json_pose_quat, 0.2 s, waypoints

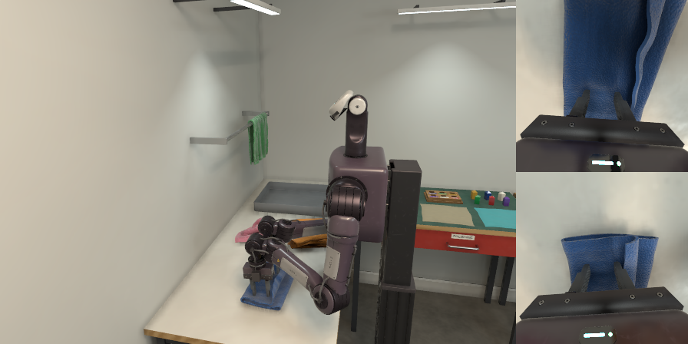R 375 -85 823, -7 0 -100, -100 0 7, 44. L 380 78 824, -7 0 -100, -100 0 7, 45. Base. Camera 40 1268 1713, 26 -92 -31, -97 -26 -4
{"right": {"position": [0.375, -0.085, 0.823], "rotation": [0.025, 0.707, -0.706, -0.025], "gripper": 0.044}, "left": {"position": [0.380, 0.078, 0.824], "rotation": [0.027, 0.707, -0.707, -0.026], "gripper": 0.045}, "base": [0.000, 0.000, 0.000]}

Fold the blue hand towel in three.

{"right": {"position": [0.368, -0.085, 0.819], "rotation": [0.022, 0.707, -0.706, -0.022], "gripper": 0.055}, "left": {"position": [0.374, 0.078, 0.822], "rotation": [0.024, 0.707, -0.707, -0.023], "gripper": 0.055}}
